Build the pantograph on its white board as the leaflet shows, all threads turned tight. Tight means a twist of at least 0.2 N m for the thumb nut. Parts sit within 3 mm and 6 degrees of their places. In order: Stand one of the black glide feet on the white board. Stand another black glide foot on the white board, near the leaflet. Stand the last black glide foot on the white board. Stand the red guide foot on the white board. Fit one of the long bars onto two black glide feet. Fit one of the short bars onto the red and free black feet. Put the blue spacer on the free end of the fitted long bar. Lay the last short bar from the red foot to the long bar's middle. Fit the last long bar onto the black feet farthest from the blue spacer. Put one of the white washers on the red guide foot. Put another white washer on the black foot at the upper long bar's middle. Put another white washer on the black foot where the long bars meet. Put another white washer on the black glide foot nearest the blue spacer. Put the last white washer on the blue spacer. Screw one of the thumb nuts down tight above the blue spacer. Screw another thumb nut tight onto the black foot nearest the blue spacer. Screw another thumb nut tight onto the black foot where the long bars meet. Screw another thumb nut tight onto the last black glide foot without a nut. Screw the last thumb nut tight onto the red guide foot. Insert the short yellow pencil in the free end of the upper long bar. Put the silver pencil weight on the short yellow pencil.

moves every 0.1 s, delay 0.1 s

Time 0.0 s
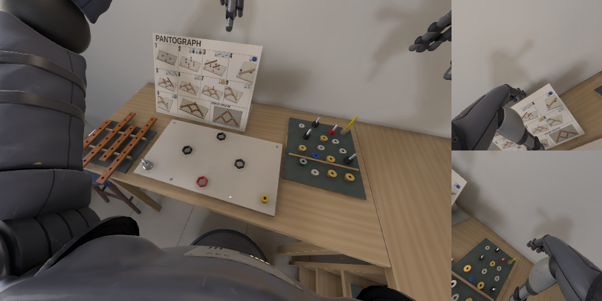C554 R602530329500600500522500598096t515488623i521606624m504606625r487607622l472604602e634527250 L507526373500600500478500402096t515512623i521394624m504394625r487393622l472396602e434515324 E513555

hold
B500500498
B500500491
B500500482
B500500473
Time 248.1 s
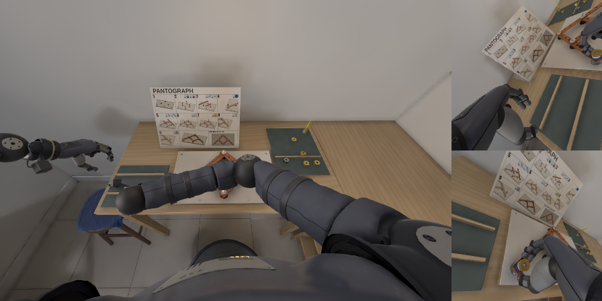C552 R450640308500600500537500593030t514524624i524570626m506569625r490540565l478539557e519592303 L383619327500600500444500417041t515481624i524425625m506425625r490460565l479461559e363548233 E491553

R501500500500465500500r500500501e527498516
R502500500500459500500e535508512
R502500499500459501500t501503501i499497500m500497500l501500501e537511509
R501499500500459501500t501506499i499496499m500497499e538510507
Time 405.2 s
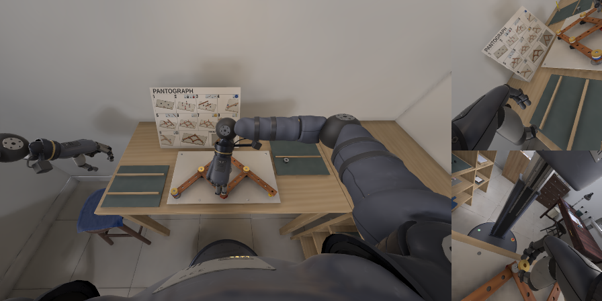C552 R500631310500600500476500403017t515530624i523563625m505561625r490543556l478541551e578570321 L383619327500600500444500417041t515481624i524425625m506425625r490460565l479461559e363547233 E491553

hold
R500506499500499500500
R500512499
R500512499t500526490i498486495
R501508499500498500500
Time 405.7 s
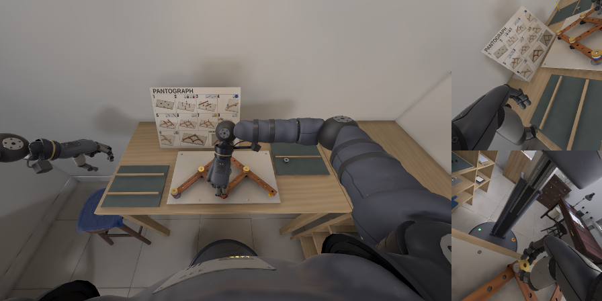C552 R500635309500600500477500403016t515530624i524563625m505561625r490543556l478541551e578572321 L383619327500600500444500417041t515481624i524425625m506425625r490460565l479461559e363547233 E491553

R501505499500492500500
R500504500500485500500
R499503500500482500500
R500501500500482500500
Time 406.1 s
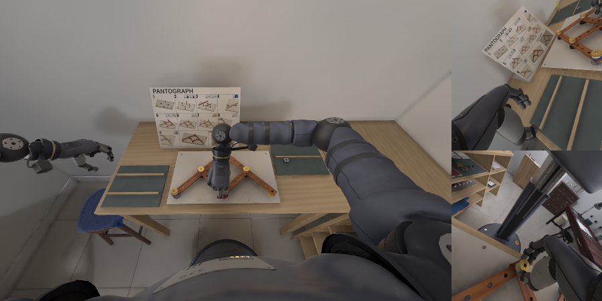C552 R500637309500600500496500400016t514530624i524563625m505561625r490543556l478541551e573573322 L383619327500600500445500417041t515481624i524425625m506425625r490460565l479461559e363547233 E491553

R500501500500482500500e483497504
R500501500500482499500
R500501500500482499500
R500502500500484500500
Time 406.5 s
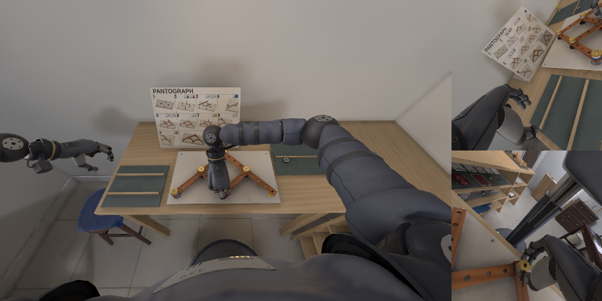C552 R500637309500600500524500403016t514530624i524563625m505561625r490543556l478541551e565573323 L383619327500600500445500417041t515481624i524425625m506425625r490460565l479461559e363547233 E491553

R500501500500490500500
hold
hold
R500502500t502525491m501486493
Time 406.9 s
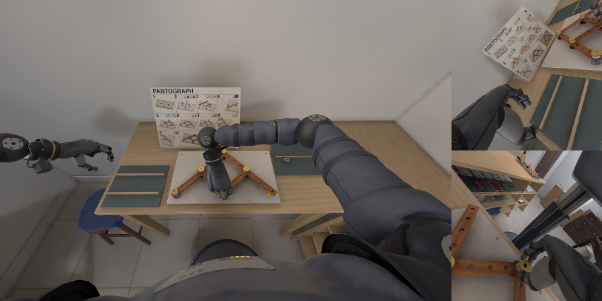C552 R500638309500600500532500405016t514530624i524563625m505561625r490543556l478541551e563573323 L383619327500600500445500417041t515481624i524425625m506425625r490460565l479461559e363547233 E491553

R500503500
R500504500
R501503500500503500500
R501502500500521500500e518501498
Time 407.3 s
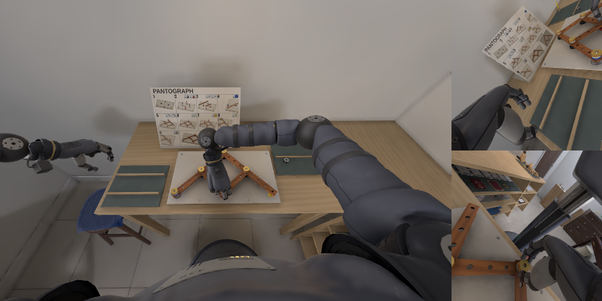C552 R500639309500600500530500405017t513530624i524562625m507562625r490543556l478541551e564573323 L383619327500600500444500417041t515481624i524425625m506425625r490460565l479461559e364547234 E491553

R501501500501541500500
R501501501501549500500
R501501501500550501500e546503487
R501501500500551501500t506525491m499486494
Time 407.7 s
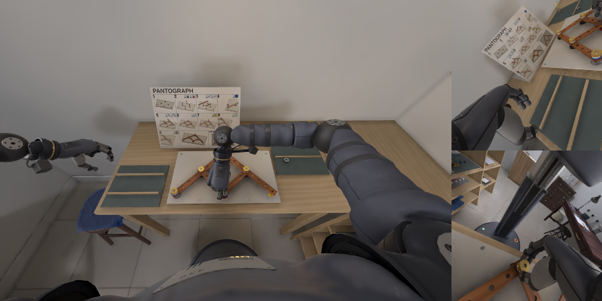C552 R500639309500600500464500407017t511530624i524562625m507562625r490543556l478541551e580575320 L383619327500600500444500417041t515481624i524425625m506425625r490460565l479461559e363547233 E491553

R501501500500551500500
R501501500500549500500
R502501500500547501500e533497483
R502501500500545501500t506526491e527503482
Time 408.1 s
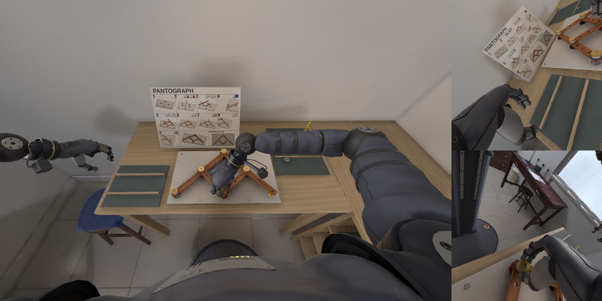C552 R500639309500600500410500456017t512530624i524562625m507562625r490543556l478541551e597574312 L383619327500600500444500417041t515481624i524425625m506425625r490460565l479461559e364547233 E491553

R501501499500544500500e521525474
R501501499500545500500e516547463
R501501499500547500500e507552460
R501501499500549500500
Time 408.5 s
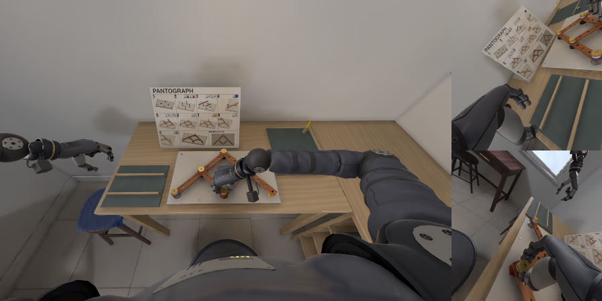C552 R500639309500600499403500523017t513530624i524562625m507562625r490543556l478541551e603590298 L383619327500600500444500417041t515481624i524425625m506425625r490460565l479461559e363547233 E491553

R501502499501550500500
R500501499501551499500t507526491
R500501499500551499500
R500501499500551500500
